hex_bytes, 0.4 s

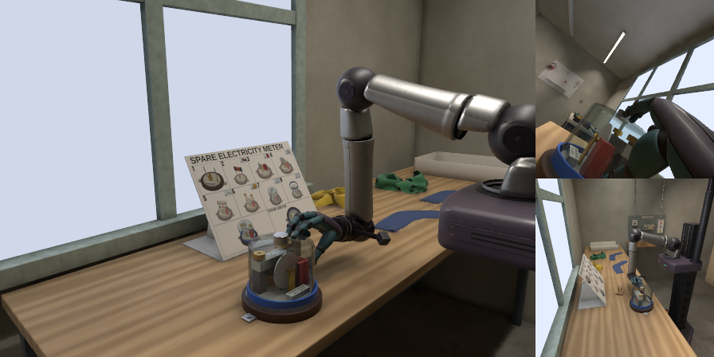R 65 339 819, -66 44 -60, -33 -90 -30, 86, tips 14 -4 125, 24 97 126, 7 97 126, -10 40 66, -22 39 59. Base. Camera 439, 0 21 98, 100 2 0

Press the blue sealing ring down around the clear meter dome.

80078D8317827FB80200080A7B37F380183D800801836801800800800800800800800800800
